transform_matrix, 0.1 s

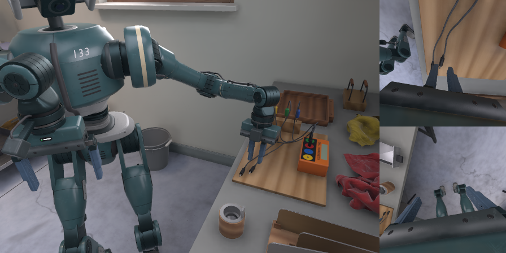R 416 28 260, 0 0 -100, 0 -100 0, 110. L 238 530 65, 12 -13 -99, 74 67 0, 22. Base. Camera 846 190 598, -84 17 -52, 23 97 -4
right matrix: 1.000 0.000 0.000 0.416 0.000 -1.000 0.000 0.028 0.000 0.000 -1.000 0.260; gripper: 0.110
left matrix: -0.660 0.742 0.115 0.238 0.732 0.670 -0.126 0.530 -0.170 0.001 -0.985 0.065; gripper: 0.022
base: 0.000 0.000 0.000

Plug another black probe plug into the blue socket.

left matrix: -0.663 0.741 0.111 0.238 0.731 0.672 -0.121 0.530 -0.164 0.001 -0.986 0.065
